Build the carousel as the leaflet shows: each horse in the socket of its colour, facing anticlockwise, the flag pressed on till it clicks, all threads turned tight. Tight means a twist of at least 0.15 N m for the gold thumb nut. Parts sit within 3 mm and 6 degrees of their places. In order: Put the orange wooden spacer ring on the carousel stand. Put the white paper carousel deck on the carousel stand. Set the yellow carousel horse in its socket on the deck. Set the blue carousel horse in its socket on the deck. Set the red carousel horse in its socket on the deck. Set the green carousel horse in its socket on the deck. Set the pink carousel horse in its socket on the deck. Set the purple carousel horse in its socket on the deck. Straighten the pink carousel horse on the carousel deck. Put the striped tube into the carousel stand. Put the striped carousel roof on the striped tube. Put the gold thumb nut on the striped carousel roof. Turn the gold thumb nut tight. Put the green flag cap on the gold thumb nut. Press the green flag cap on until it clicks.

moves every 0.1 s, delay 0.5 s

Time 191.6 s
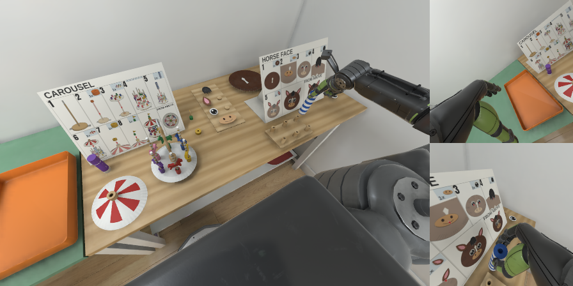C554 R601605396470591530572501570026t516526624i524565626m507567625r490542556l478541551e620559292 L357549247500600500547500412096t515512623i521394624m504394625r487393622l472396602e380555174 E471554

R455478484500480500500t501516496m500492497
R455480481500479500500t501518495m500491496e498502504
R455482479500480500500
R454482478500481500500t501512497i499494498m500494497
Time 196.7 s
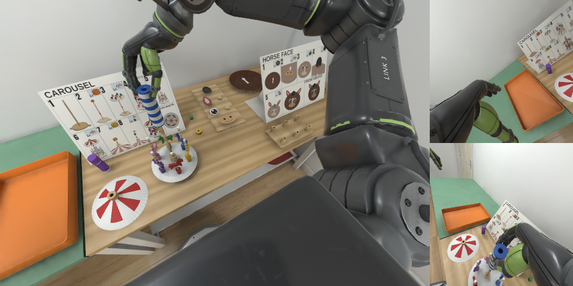C554 R460560331483593467410499544025t515526624i524565625m506567625r490543556l478541551e566529339 L357549247500600500547500412096t515512623i521394624m504394625r487393622l472396602e381555174 E471554

R501542500
R502542500e499515503
R502540499t501514497i499493498m500492497e498515503
R501533499t501512497i499494498m500493497e498514503
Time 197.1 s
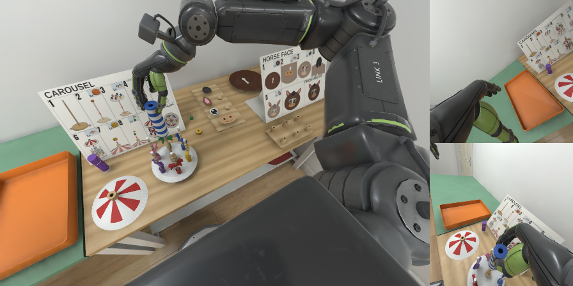C554 R460576331483593467410499544025t515526624i524565625m506567625r490543556l478541551e566535341 L357549247500600500547500412096t515512623i521394624m504394625r487393622l472396602e381555174 E471554

R501525499t502514497i499493498m500492497e498511502
R502518500t502516496i499492498m500491497e498508501
R502512500t502512497i499494498m500493497e499507501
R502506499e499502500
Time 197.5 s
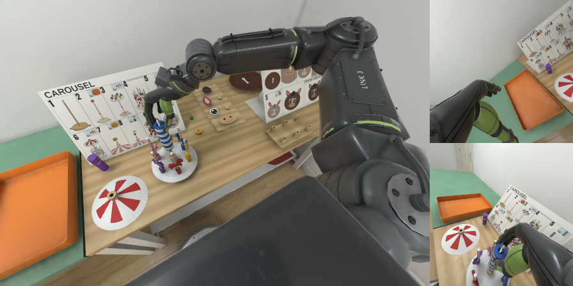C554 R460595331483593466410499544025t515526624i524565625m506567625r490543556l478541551e566542342 L357549247500600500547500412096t515512623i521394624m504394625r487393622l472396602e381555174 E471554

hold
hold
Rt501512497i499493498
Rt501514496i499492498m500491497
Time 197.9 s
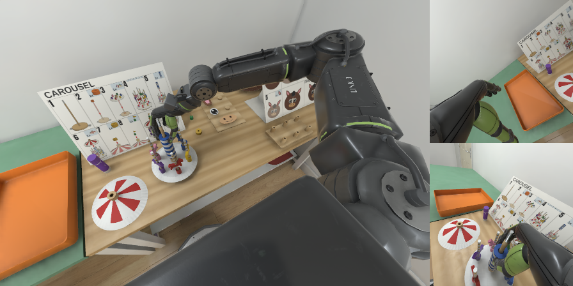C554 R460603331483593466410499544025t515526624i524565625m506567625r490543556l478541551e565546343 L357549247500600500547500412096t515512623i521394624m504394625r487393622l472396602e381554174 E471554

Rt501516496i499491498m500490497
Rt502517495i499490497
Rt501511497i499493498m500492497
Rt501509498i499495499m500494498
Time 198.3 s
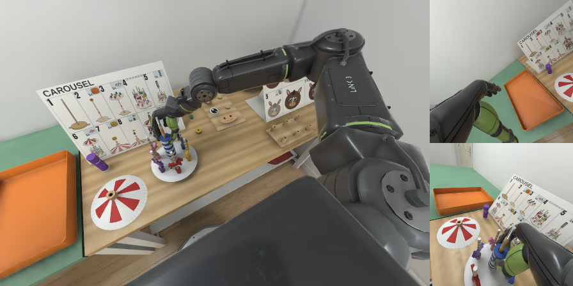C554 R460603331483593467410499544025t515526624i523566625m506568625r490543556l478541551e565545342 L357548247500600500547500412096t515512623i521394624m504394625r487393622l472396602e381554175 E471554

Rt500503500i500498500m500498500
Rt500499500i500501500m500501500
Rt500497500i500503500m500503500
R501499500t500495500i500505500m500505500
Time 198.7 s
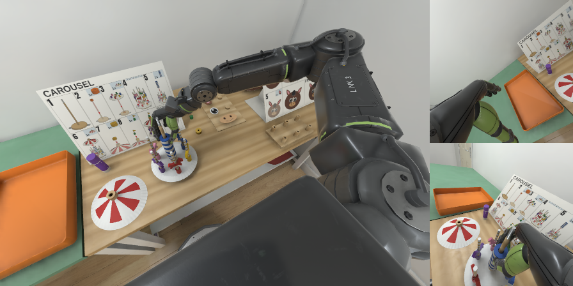C554 R460603331483593467410499544025t515527624i524565625m507568625r490543556l478541551e565545342 L357548247500600500547500412096t515512623i521394624m504394625r487393622l472396602e381554175 E471554

Rt501492500i500510500m500508500r500498503l500499504
R501499500i500508500m500506500r500497504l500499503
Rm500503500r500500505l501498505
Rr500500503l501500503
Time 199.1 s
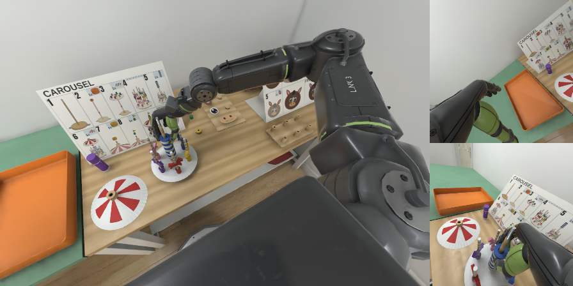C554 R460603331483593467410499544028t514525624i524567626m507569626r490543556l478541551e565545342 L357548247500600500547500412096t515512623i521394624m504394625r487393622l472396602e381554175 E471554

Rl500500503
Rr500500502l500500503
Rr500500502l500500502
R501497500r500500502
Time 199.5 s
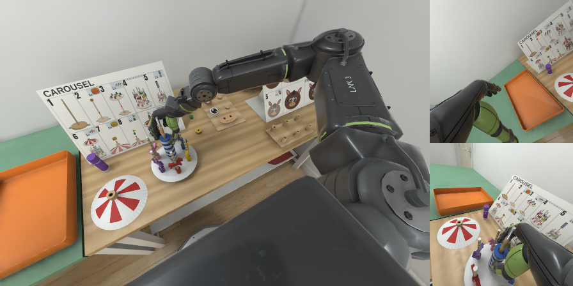C554 R460603331483593467410499544045t515517624i524577626m507577626r490541560l478540554e565545343 L357548247500600500547500412096t515512623i521394624m504394625r487393622l472396602e381554175 E471554

R502489501r500500502l501500501
R503480504
R508476515
R509480523501500500500r500499501l500499500
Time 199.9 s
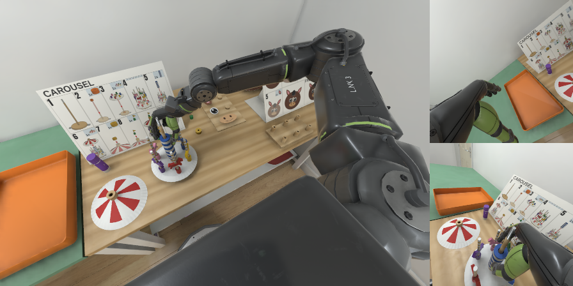C554 R460603331483593467410499544045t515517624i524577626m507577626r490541563l478540558e565545343 L357548247500600500547500412096t515512623i521394624m504394625r487393622l472396602e381554175 E471554

R494494505504500499500
R475510480507500497500
R464518465508500496500e448490507
R462519462508501496500
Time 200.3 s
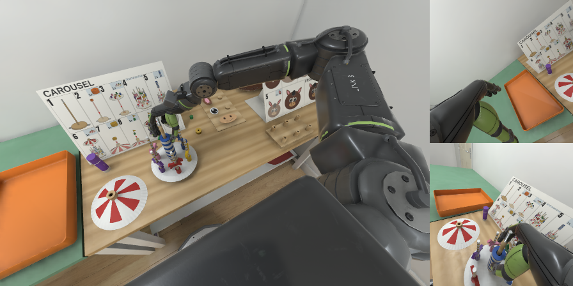C554 R460598332483593467410499544046t515517624i524577626m507577626r490541565l479540559e567543342 L357548247500600500547500412096t515512623i521394624m504394625r487393622l472396602e381554175 E471554

R501499501500500500500i500501500
R500501499t500501501
hold
hold
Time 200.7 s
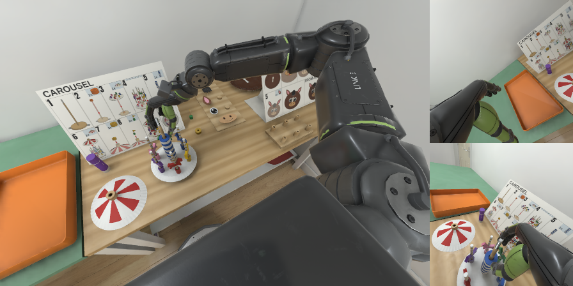C554 R455598331486595473410499544046t515517624i524577626m507577626r490540566l478539559e556540343 L357547247500600500547500412096t515512623i521394624m504394625r487393622l472396602e380554175 E471554

hold
Rt500502500
R501500501
R502500500
